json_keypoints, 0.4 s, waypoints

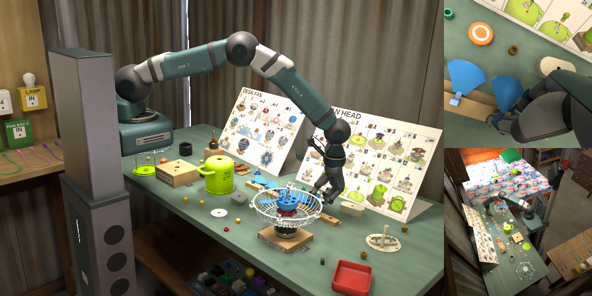R 436 -423 43, -57 19 -80, 76 -26 -60, 0, tips 42 34 123, 20 44 117, 5 40 64. Base. Camera -470 -1103 615, 58 74 -33, 79 -62 0
{"arm": {"points": [504.6, -446.5, 139.1, 428.8, -420.6, 49.2, 443.9, -425.8, 37.2], "thumb": [41.6, 34.2, 122.9], "index": [20.4, 44.3, 116.9], "middle": [5.5, 40.4, 64.1]}, "base": [0.0, 0.0, 0.000]}

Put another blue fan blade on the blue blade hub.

{"arm": {"points": [504.2, -446.9, 160.9, 428.3, -420.9, 71.1, 443.4, -426.1, 59.0], "thumb": [38.7, 35.3, 123.7], "index": [20.4, 43.5, 116.1], "middle": [5.5, 39.8, 64.0]}}
